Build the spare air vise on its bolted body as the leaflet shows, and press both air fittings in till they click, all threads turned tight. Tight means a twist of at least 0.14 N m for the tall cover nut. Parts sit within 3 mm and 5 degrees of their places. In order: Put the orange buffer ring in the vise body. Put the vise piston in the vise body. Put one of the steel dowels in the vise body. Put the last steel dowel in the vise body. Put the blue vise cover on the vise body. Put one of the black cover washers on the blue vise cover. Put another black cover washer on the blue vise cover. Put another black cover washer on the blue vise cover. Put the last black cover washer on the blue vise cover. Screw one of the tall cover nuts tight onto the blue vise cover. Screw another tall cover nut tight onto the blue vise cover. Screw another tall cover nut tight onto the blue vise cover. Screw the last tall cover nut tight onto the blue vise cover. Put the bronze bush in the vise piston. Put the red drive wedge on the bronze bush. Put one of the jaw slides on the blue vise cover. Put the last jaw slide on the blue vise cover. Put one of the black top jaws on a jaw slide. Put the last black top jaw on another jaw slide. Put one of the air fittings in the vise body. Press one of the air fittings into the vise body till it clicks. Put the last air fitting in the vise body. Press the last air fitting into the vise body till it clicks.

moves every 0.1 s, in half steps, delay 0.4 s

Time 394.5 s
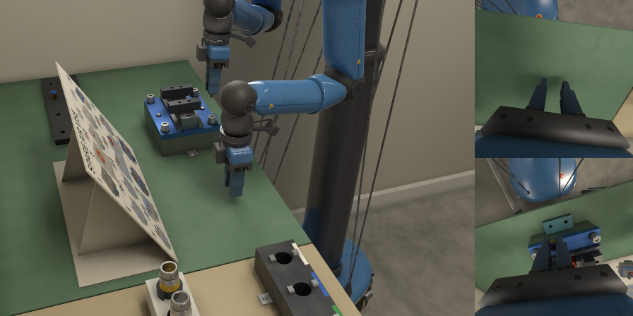C535 R493689592496600492528494404015e528661663 L507705513499600500529500404029e570659562

hold
R500500500
hold
hold
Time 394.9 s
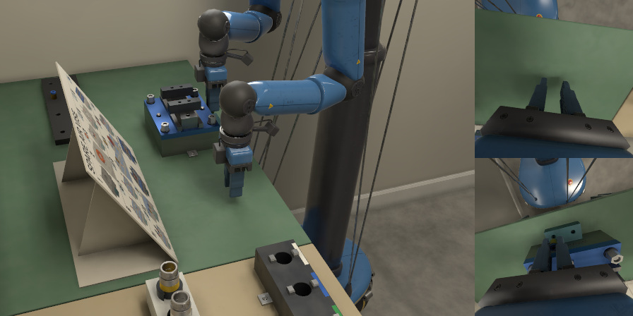C535 R493699593500600500528500404015e528661662 L507705513499600500529500404029e570659562

hold
R500504500
R500508500
R500510500
R500508500
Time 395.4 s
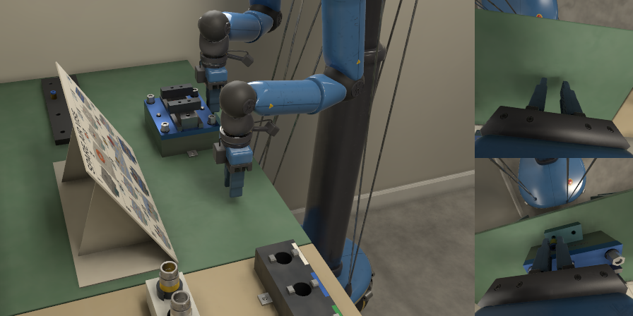C535 R493700593500600500528500404015e528661662 L507705513499600500529500404029e570659562

R500508500
R500508500
R500508500
R500508500
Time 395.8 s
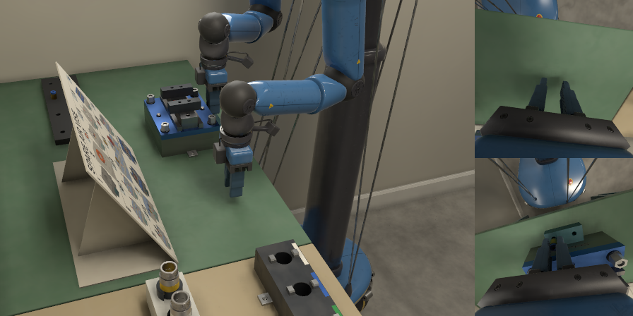C535 R493701593500600500528500404015e528661662 L507705513499600500529500404029e570659562

R500508500
R500508500
hold
R500504500
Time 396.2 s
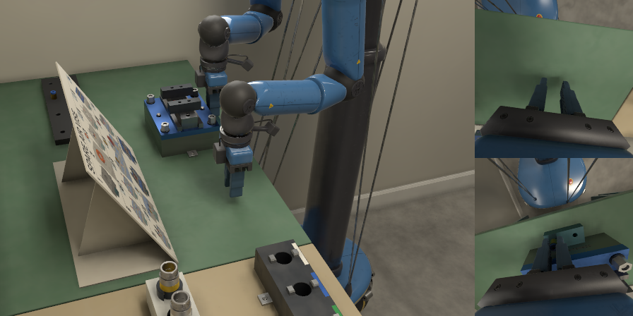C535 R493703593500600500528500404015e528661663 L507705513499600500529500404029e570659562

hold
hold
R500500500
hold
hold
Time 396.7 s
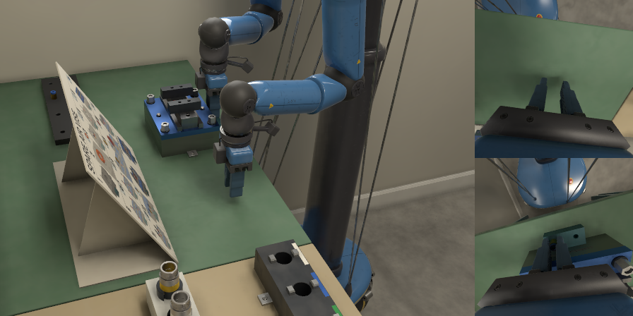C535 R493704593500600500528500404015e528661663 L507705513499600500529500404029e570659562

hold
R500500500500500500510
R500502500
hold
hold
R500502500
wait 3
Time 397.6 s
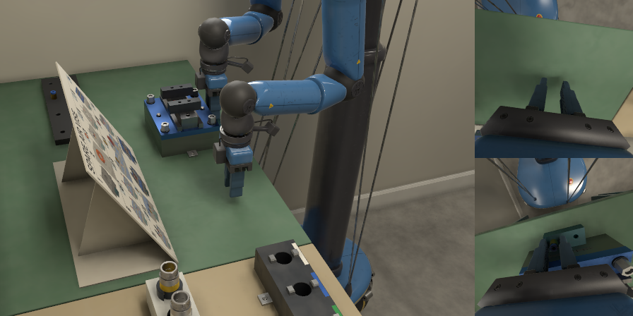C535 R493704593500600500528500404025e528661663 L507705513499600500529500404029e570659562

R500486500
R500474500
R500474500
R500480500
R500488500
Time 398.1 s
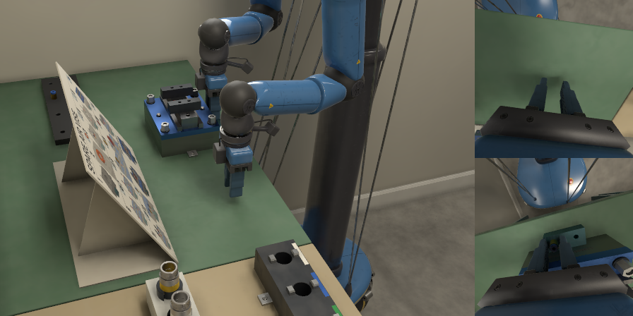C535 R493705593500600500528500404025e528661663 L507705513499600500529500404029e570659562

hold
hold
R500500500500500500475
hold
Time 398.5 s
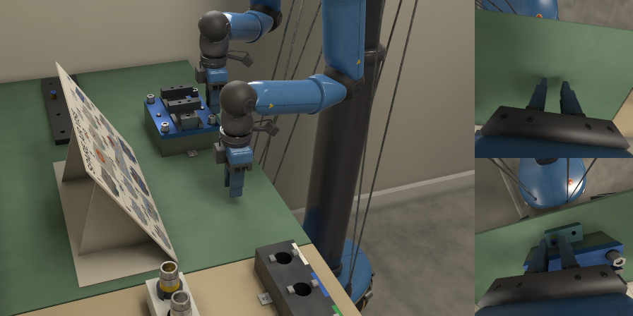C535 R493700593500600500528500404025e528661662 L507705513499600500529500404029e570659562

hold
hold
hold
hold
hold
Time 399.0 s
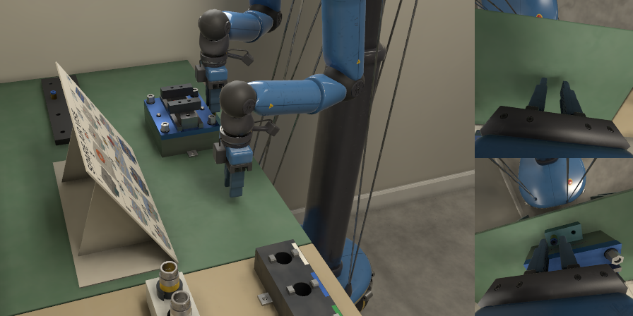C535 R493699593500600500528500404019e528661662 L507705513499600500529500404029e570659562

R500504500
R500510500
R500512500
R500510500
R500514500
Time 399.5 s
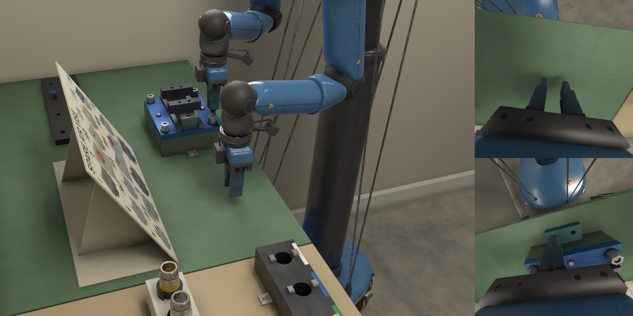C535 R493699593500600500528500404000e528661662 L507705513499600500529500404029e570659562

R500518500
R500522500
R500524500
hold
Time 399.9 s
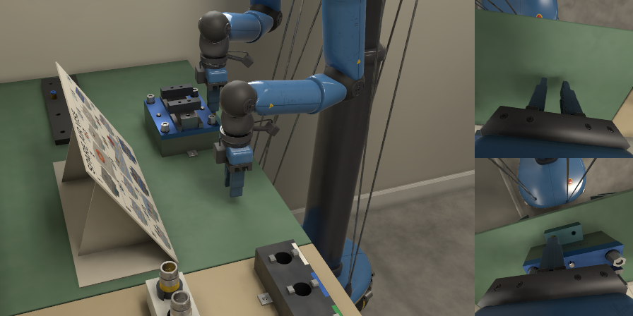C535 R493700593500600500528500404000e528661662 L508705513499600500529500404029e570659562

hold
R500502500
R498476500500500500500
R497434496489500506500
R495404495477500511538
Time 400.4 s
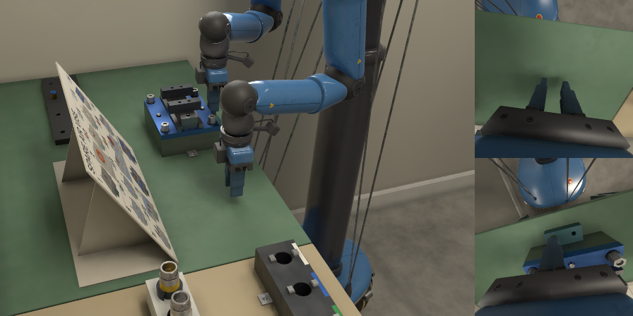C535 R493700593500600499528499404000e528661662 L508705513499600500529500404029e570659562

R482398498472500516500
R462406501472500518500
R432434507482500517500
R405462513494500515500
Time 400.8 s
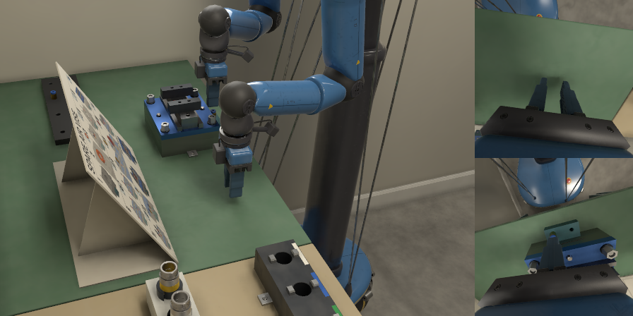C535 R493694592498600496528497404000e528661662 L507705513500600500529500404029e570659562

R393484516502502512500
R391496518505502509500
R392500520507502509500
R392502522507502507500
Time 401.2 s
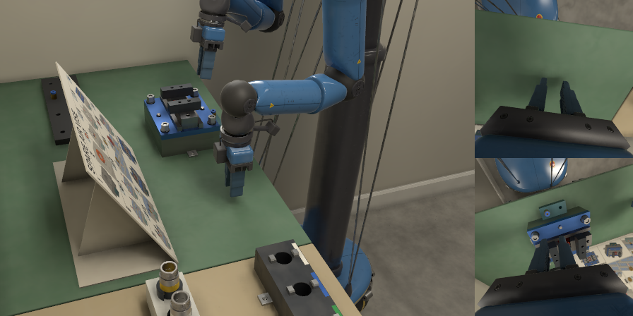C535 R485675593486597478529483406029e529661662 L508705513499600500529500404029e570659562

R394506524508502503500
R394512522510502501500
R396518522512502496500
R398522522513500492500
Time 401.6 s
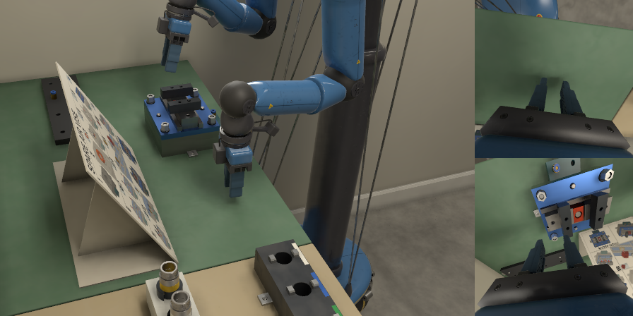C535 R461673597479596480530487405038e523661652 L507705513499600500529500404029e570659562

R400526521513500488500
R402528521512500484500
R404532523513500478500
R406532523513500476500
